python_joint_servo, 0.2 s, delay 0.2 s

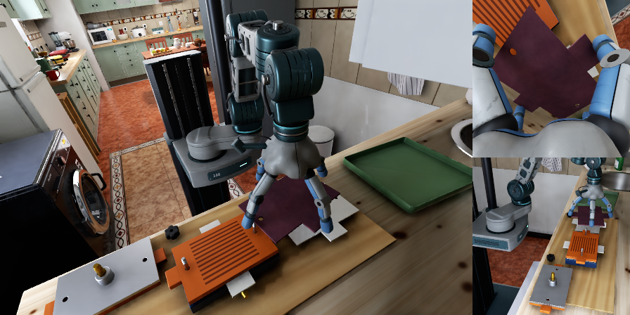R joints -65 81 19 84 0 77 -114, 521 38 119, 0 0 -100, -14 99 0, 160, tips 0 -112 145, 96 0 154, 0 112 145, -96 0 154. Torso joints 584. Base. Camera 798 -184 484, -76 31 -58, 45 89 -11
arm.servo_j([-1.131, 1.410, 0.326, 1.464, 0.005, 1.349, -1.998])
arm.gripper.move(0.160)
arm.move_thumb(0.000, -0.112, 0.145)
arm.move_index(0.096, 0.000, 0.154)
arm.move_middle(0.000, 0.112, 0.145)
arm.move_ring(-0.096, 0.000, 0.154)
torso.move(0.584)
base.move(0.000, 0.000, 0.000)

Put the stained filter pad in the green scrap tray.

arm.servo_j([-1.225, 1.212, 0.344, 1.439, -0.013, 1.357, -1.775])
arm.move_index(0.081, 0.000, 0.159)
arm.move_ring(-0.082, 0.000, 0.159)
